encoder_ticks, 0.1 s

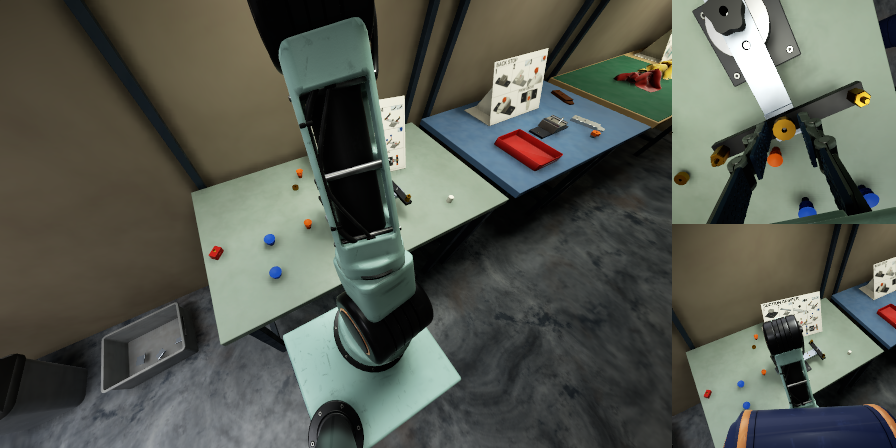R joints -6 27 -25 124 20 33 66, 409 -108 122, 0 0 -100, -99 17 0, 38. Torso joints 453. Base. Head -27 55. Camera -16 102 719, 51 -26 -82, -46 -89 0
1977,2351,1759,3456,2280,2429,2796,38,453,0,0,2048,1739,2674

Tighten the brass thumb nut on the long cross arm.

2041,2338,1833,3456,2218,2421,2554,38,453,0,0,2048,1740,2674
